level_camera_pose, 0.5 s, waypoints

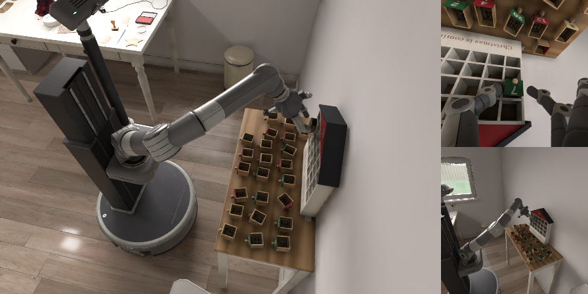R 327 829 715, 66 75 -2, 5 -2 100, 50, tips 0 -38 176, 30 122 159, 0 36 178, -30 116 165. Base. Camera 1050, 0 81 58, 100 1 0
R582707429566575498505498600050t500500500i500500500m500500500r500500500 B500500500

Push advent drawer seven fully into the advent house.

R582708437564577500500500600050i500502498m500499500r500508493
